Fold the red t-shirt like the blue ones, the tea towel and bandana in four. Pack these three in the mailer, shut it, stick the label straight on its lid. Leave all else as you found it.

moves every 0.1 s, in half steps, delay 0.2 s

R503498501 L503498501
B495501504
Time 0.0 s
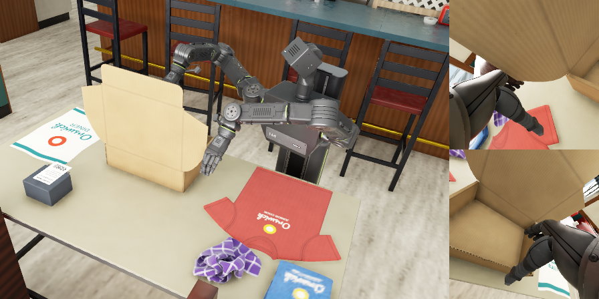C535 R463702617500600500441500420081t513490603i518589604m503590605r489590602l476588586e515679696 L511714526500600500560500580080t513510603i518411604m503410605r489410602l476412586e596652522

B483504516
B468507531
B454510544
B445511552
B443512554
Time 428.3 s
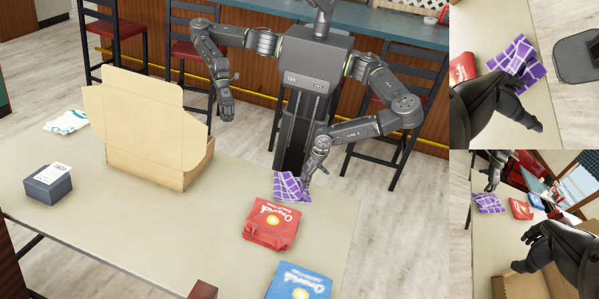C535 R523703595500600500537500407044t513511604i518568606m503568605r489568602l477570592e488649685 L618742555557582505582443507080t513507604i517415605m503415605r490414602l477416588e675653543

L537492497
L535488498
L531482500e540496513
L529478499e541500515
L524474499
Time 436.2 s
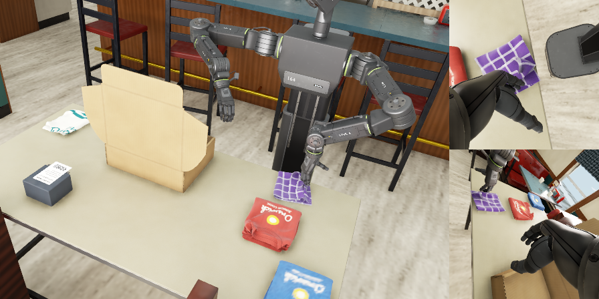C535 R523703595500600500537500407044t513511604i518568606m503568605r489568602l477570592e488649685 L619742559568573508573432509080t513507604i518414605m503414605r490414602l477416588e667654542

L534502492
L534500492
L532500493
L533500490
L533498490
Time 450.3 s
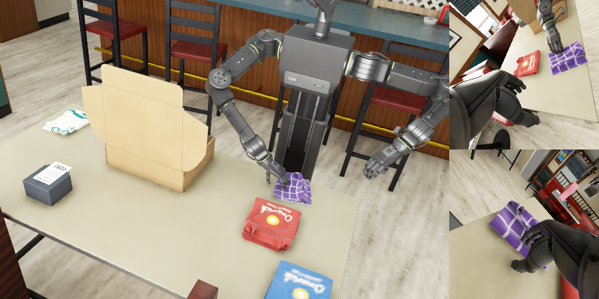C535 R579755557507600498597493477042t513512604i518566606m503567605r489568602l477569592e511673608 L656706522500600500596500529059t513496605i518425606m503425605r490424602l477423591e725648582

R509500500t500505500i500494500m500495500r500495500l500495500
R509500500t500504500i500494500m500495500r500495500l500495500
R509498500t500504500i500494500m500495500r500495500l500495500
R507498501t500504500i500494500m500495500r500495500l500495500
R507498501t500504500i500494500m500495500r500495500l500495500
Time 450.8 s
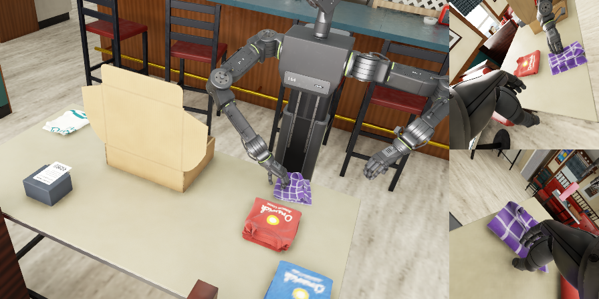C535 R580755556507600498597493477029t513517605i518558606m503559605r489560602l477561592e513672606 L656706522500600500596500529059t513496605i518425606m503425605r490424602l477423591e725648582

R507498501t500505500i500494500m500495500r500495500l500495500
R507498501t500505500i500493500m500495500r500495500l500495500
R507498501t500505500i500493500m500495500r500495500l500495500
R507500501t500505500i500493500m500495500r500495500l500495500
R507500501t500505500i500493499m500495500r500494500l500495500
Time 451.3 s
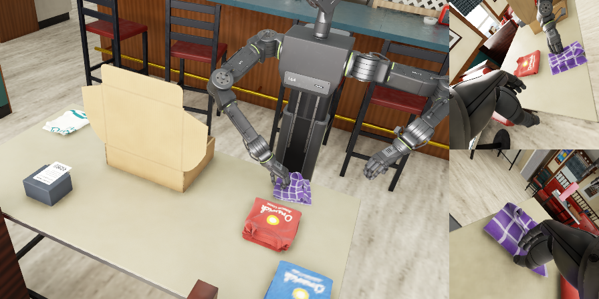C535 R582755556507600498597493477014t513524605i518549606m503552605r489553602l477553592e514672605 L656706522500600500596500529059t513496605i518425606m503425605r490424602l477423591e725648582

R507500501t500505500i500492498m500495500r500494500l500495500
R505498502t500506500i500493498m500495500r500494500l500495500
R505498502t500506500m500495500r500494500l500495500
Rt500507499m500494499r500494500l500495500
Rt500507499m500494499r500495500l500495500
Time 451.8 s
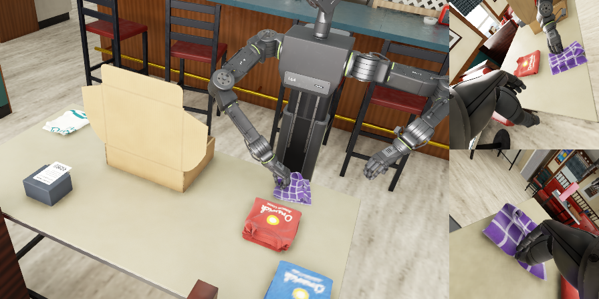C535 R583755556507600498597493477001t513529605i518540605m503545606r489545603l477546592e514672604 L656706522500600500596500529059t513496605i518425606m503425605r490424602l477423591e725648582

Rt500508499
Rm500497500
Rt500508499
Rt501508497i499495498
Rt502517493i498491496m501496498
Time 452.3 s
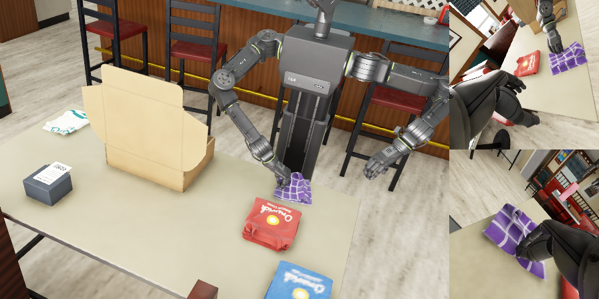C535 R584755556507600498597493477000t512533606i518541605m503539605r489539603l476540592e515672604 L656706522500600500596500529059t513496605i518425606m503425605r490424602l477423591e725648582

Rt503524489i498486494m501494497
Rt504525488i498486493m501494496
Rt504523489
R499498503
R499486503
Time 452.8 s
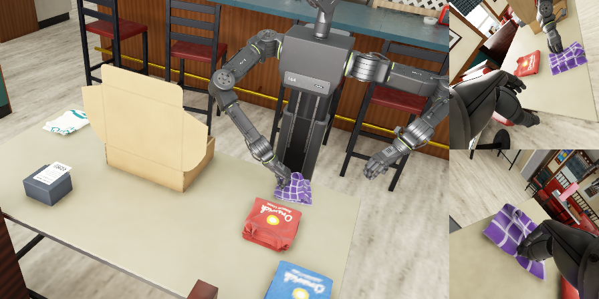C535 R584755555507600498597493477000t511537604i517541605m504538606r489538603l476540592e515672604 L656706522500600500596500529059t513496605i518425606m503425605r490424602l477423591e725648582

R499474503
R499474503
hold
hold
hold
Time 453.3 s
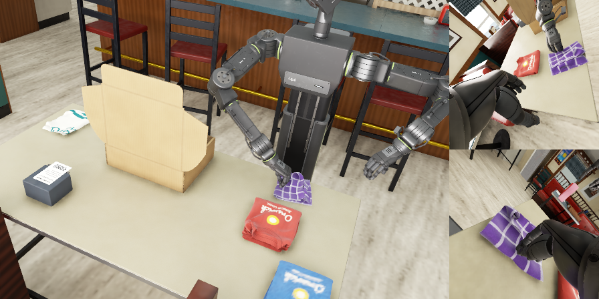C535 R584752555507600498597493477000t513538604i518541605m506538605r489538603l476540592e514670604 L656706522500600500596500529059t513496605i518425606m503425605r490424602l477423591e725648582

Rt501507498i499497499m498502499r500504500l500502500
Rl500504500
hold
R499496503499500498500t500500499i499500500m499505501r500506501l498506501
R500494504500500496500t500485501i500516502m499515502r500513501l498515502
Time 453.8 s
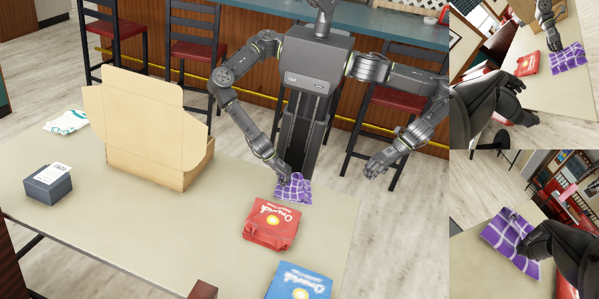C535 R584751556507600498597493477000t512538604i518543606m504541605r489542602l477543592e514670604 L656706522500600500596500529059t513496605i518425606m503425605r490424602l477423591e725648582

R504490507498500492500t500473500i501525500m499525501r499523501l500523501
R505488511497500486500t500472500i501523500m500525500r500524499l502520500
R508484512494500480500t500481499i499516497l501515499
R509482513494500476500i499508498m501508499r501509498l501509498
R512482514493500472500
